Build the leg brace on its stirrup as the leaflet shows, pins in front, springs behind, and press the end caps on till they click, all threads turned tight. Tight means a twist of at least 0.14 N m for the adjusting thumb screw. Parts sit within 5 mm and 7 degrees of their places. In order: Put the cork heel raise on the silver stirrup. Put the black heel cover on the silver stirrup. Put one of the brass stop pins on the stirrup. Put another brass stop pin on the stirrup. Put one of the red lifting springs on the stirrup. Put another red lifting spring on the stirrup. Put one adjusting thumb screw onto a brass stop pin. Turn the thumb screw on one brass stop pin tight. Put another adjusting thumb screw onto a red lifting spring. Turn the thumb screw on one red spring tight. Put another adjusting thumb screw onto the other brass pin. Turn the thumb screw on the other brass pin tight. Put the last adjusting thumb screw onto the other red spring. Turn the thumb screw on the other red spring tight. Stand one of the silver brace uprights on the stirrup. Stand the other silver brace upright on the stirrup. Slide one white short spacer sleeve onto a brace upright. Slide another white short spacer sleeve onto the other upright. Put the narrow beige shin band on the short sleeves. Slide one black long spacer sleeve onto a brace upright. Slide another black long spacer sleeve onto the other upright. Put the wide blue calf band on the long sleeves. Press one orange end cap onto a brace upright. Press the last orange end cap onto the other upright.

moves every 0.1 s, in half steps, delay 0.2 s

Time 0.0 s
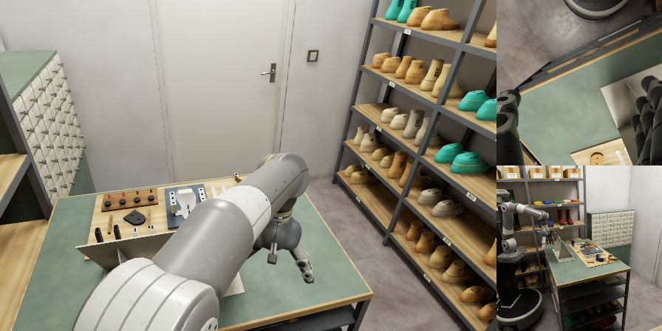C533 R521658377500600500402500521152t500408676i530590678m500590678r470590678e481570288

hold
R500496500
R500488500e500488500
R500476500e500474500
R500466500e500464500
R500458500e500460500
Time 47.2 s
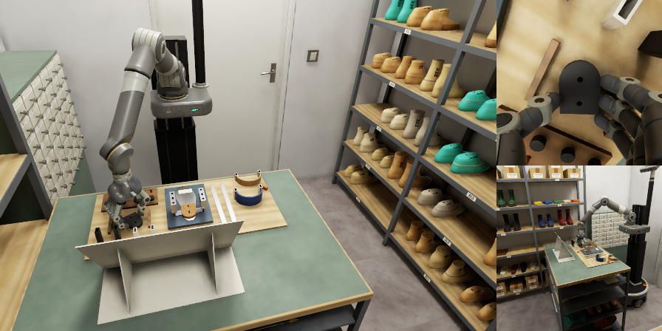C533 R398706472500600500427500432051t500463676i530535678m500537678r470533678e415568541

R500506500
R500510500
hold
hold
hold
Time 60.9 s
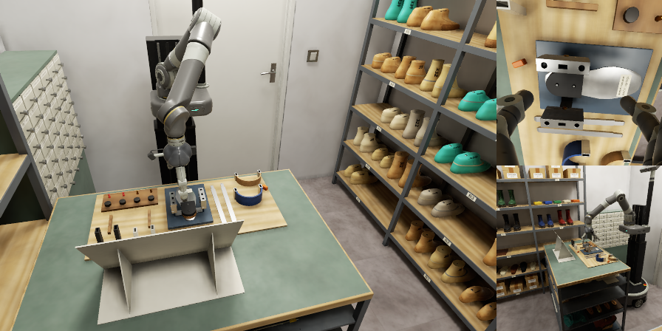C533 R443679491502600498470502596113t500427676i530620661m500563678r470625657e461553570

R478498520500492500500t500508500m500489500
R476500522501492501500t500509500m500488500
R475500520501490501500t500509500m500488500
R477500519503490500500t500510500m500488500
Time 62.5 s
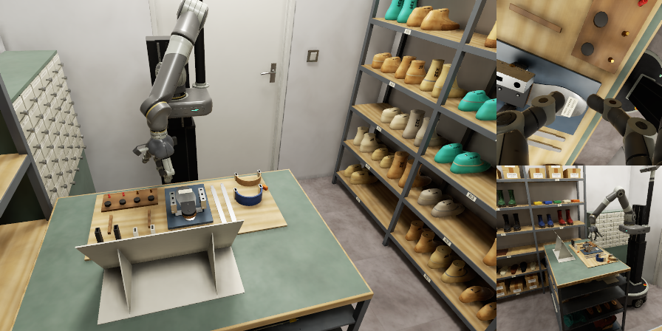C533 R422683508499600502439497579025t500472676i530620661m500520678r470625657e449544572

R477512513501490501500t500503500i500503497m500501500
R477514513501492501500m500502501r500501499
R477516513501494501500i500505496r500505496
R478516512501494501500i500505496r500505496
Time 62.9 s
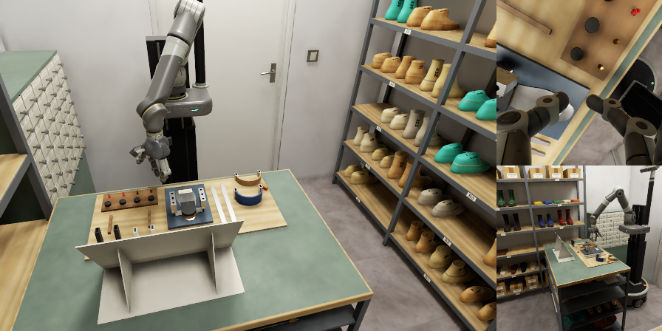C533 R417686511497600503433496574021t500476676i530620661m500520678r470620661e447544570

R477518510501494501500
R478520509
R477520508500498500500
R479522506499498501500
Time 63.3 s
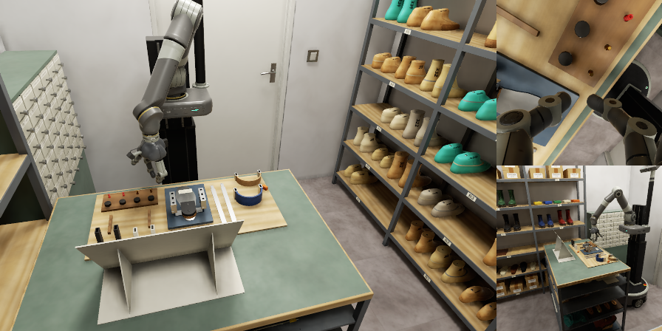C533 R412690513497600504430495571020t500477676i530624658m500521678r470624658e445546567

R480522505500498503500
R484524504
R484524501500498500500
R484522501
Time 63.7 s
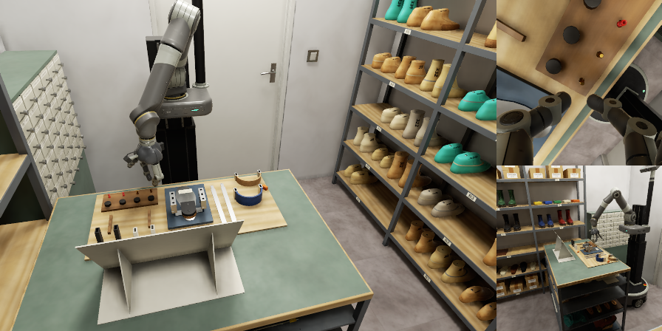C533 R408695515495600504429494570020t500477676i530624657m500521678r470623658e443548564

R489520500
R494512500
hold
R500500500
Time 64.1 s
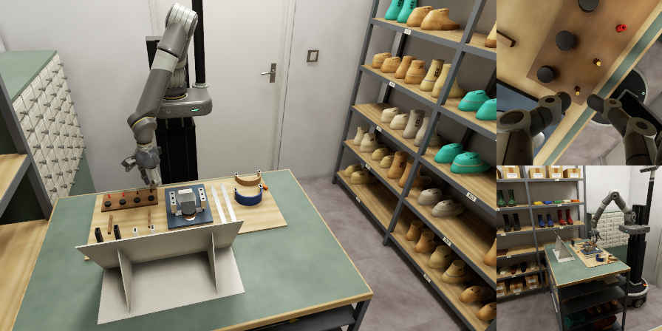C533 R405699515496600504429494570020t500477676i530624657m500521678r470623658e442550560

hold
R500502500
R500510500
R500520500500502500500
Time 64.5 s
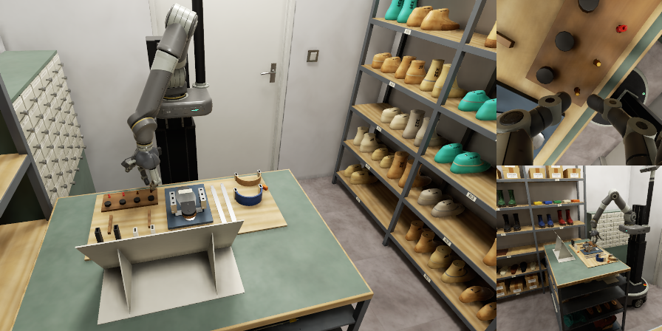C533 R405699514496600504429494570020t500477676i530624657m500521678r470623658e442551560

R501526499
R500524500
R500514500
hold
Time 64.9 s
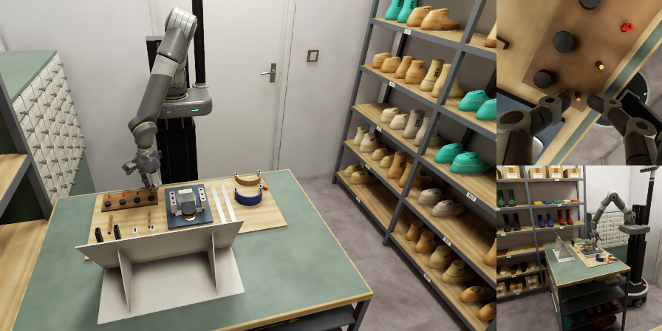C533 R405704514495600504429494571020t500477676i530624657m500521678r470623658e441554557

hold
Rt500504500m500496500
Rt500505500m500495500
Rm500495500
Rt500505500m500495500
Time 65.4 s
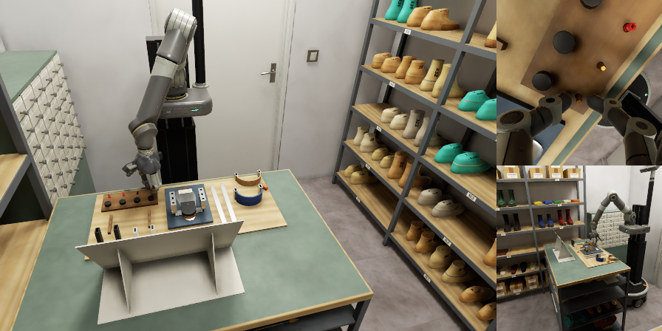C533 R405704514496600504429494571018t500478676i530624657m500519678r470623658e441554557

Rt500505500m500495500
Rt500505500m500495500
Rt500505500m500495500
Rt500501499m500497498r500501499
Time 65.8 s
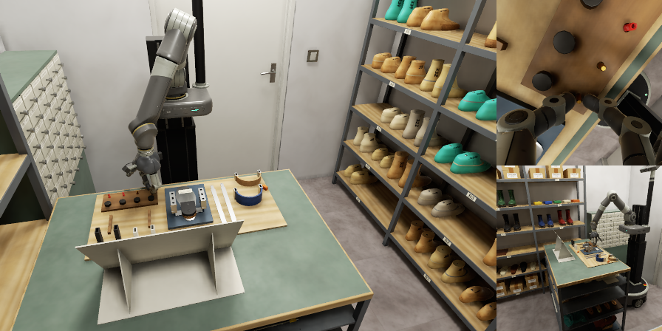C533 R405705514496600504429494571006t500484676i530624657m500514678r470623658e441554557

Rt500504498i500498502m500492496r500499501
Rt500507497i500493506m500487494r500495505
Rt500508497i500492506r500491507
Ri500492507r500491507
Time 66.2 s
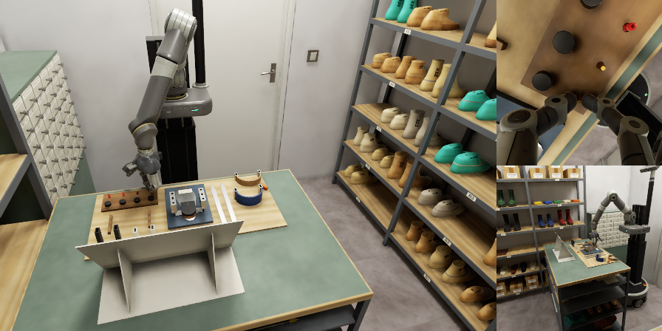C533 R405705514496600504429494571004t500485676i530624658m500512678r470623659e441554557

Rt500508497i500492506m500488495r500492506
Ri500492506r500492505
Ri500492505r500492505
R499500501i500492505r500492505
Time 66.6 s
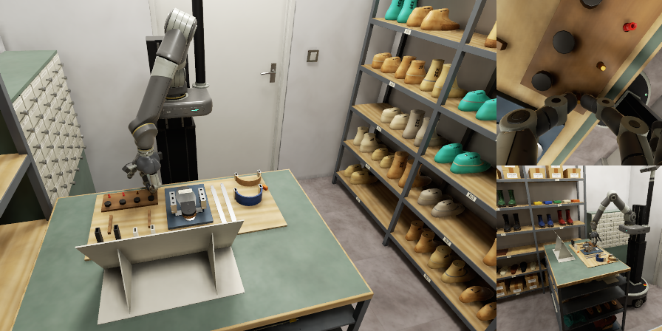C533 R405705514496600504429494571003t500485676i530614666m500511678r470612667e441554557

R500490500i500493504r500492505
R501474499i500492504r500493504
R513458496
R529448490i500494503
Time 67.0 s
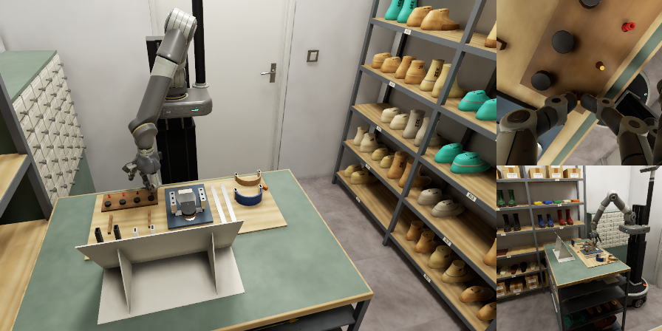C533 R405703514496600504429494571003t500485676i530605672m500511678r470603673e442552558

R557444480i500494503r500498501
R580444472
R593448465
R599452463
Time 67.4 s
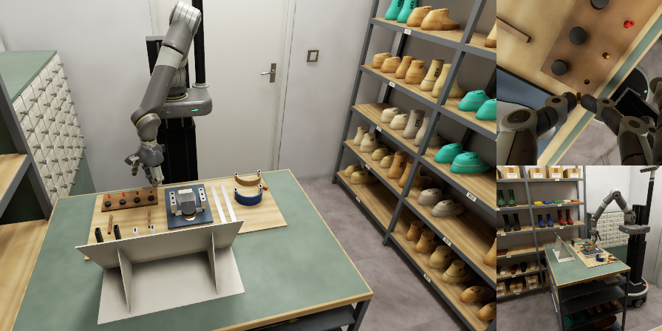C533 R414691511496600504429494571003t500485676i530597675m500511678r470599675e448547567

R603458462
R603462462
R603468462
R602476463
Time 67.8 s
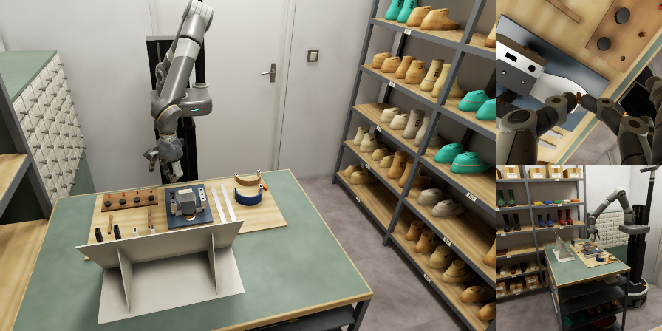C533 R436681503495600504430494571003t500485676i530595676m500511678r470599675e458548574

R588490468
R569502474
R543514485
R520518492
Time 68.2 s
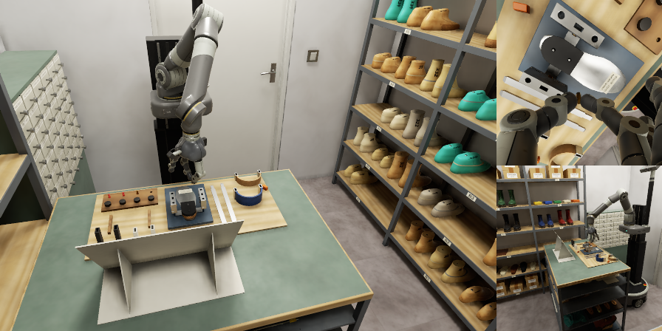C533 R457677496495600504429493571003t500485676i530595676m500511678r470599675e466553574

R506512497
hold
hold
R500500500
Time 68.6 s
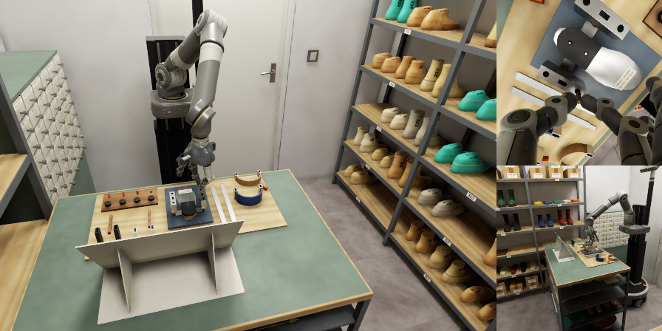C533 R461680494495600504429494571003t500485676i530595676m500511678r470599675e467555573

hold
R500502500499498499500
R499506501497498497500
R499510501497500497500
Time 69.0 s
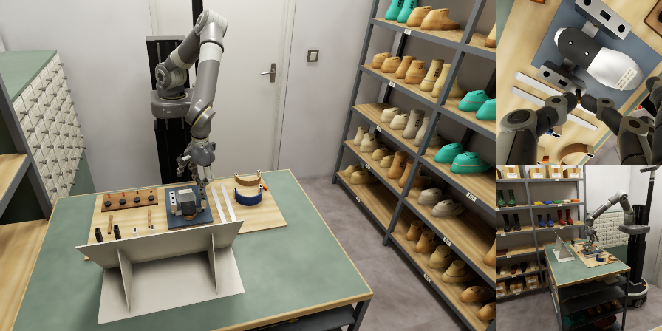C533 R462680494496600504429494570003t500485676i530595676m500511678r470599675e467555573

R500512500
R499514499499500499500
R500514500
R499512501
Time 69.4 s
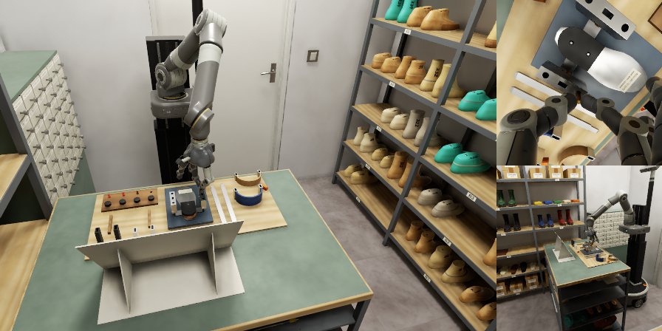C533 R461683494497600502429497570003t500485676i530595676m500511678r470599675e467556573

hold
hold
Rt500506498m500491497r500499500
Rt500502499m500497499
Rt500499500m500501500r500501500
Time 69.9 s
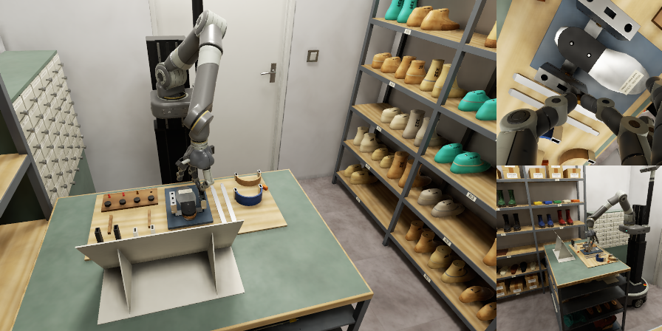C533 R461684494498600502429497570003t500485675i530595676m500511678r470598675e467556572

Rt500498500m500502500r500501500
Rt500496500m500503499
Rt500495500m500503499
Rt500493501i500514492m500505500r500512492
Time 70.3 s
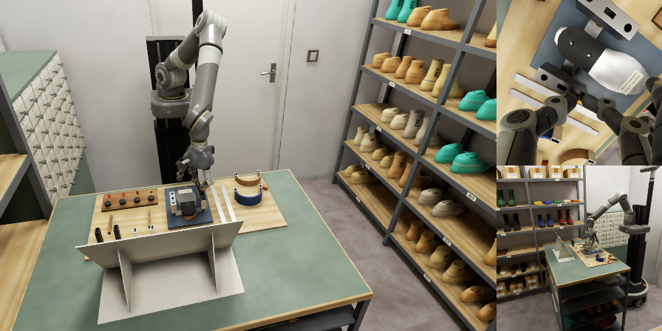C533 R461684494498600502429497570006t500484675i530595676m500514678r470599675e467556572

Rt500493501i500517491r500519488
Rt500493501i500517490r500520487
Ri500516489r500515489
Rt500495500i500512490r500508493
